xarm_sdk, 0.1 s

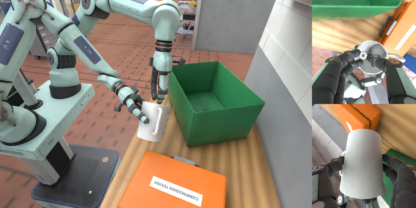R 638 -101 171, 79 -52 -31, 21 72 -66, 98, tips 0 -63 177, 15 57 178, -15 59 178. L 660 -40 238, -5 -25 -97, 35 -91 22, 11, tips 0 17 176, 15 -18 178, -15 -13 176. Camera 739 -551 627, -14 76 -63, 99 17 -1
right.set_servo_cartesian([637.8, -101.0, 171.1, -115.3, 43.0, -141.2])
right.set_gripper_position(550)
right.move_thumb(0.0, -63.3, 176.6)
right.move_index(15.2, 56.7, 178.3)
right.move_middle(-15.2, 58.7, 177.9)
left.set_servo_cartesian([660.1, -39.6, 238.3, 167.3, 7.5, 19.0])
left.set_gripper_position(59)
left.move_thumb(0.0, 17.3, 176.3)
left.move_index(15.2, -18.3, 178.2)
left.move_middle(-15.2, -13.2, 176.2)

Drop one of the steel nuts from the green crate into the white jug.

right.set_servo_cartesian([637.6, -101.0, 171.4, -115.3, 43.0, -141.2])
right.set_gripper_position(466)
right.move_thumb(0.0, -48.2, 176.6)
right.move_index(15.2, 45.5, 178.1)
right.move_middle(-15.2, 46.5, 177.7)
left.set_servo_cartesian([657.9, -49.1, 222.2, 167.1, 7.5, 19.0])
left.set_gripper_position(58)
left.move_thumb(0.0, 18.3, 176.3)
left.move_index(15.2, -19.3, 178.2)
left.move_middle(-15.2, -12.9, 176.1)
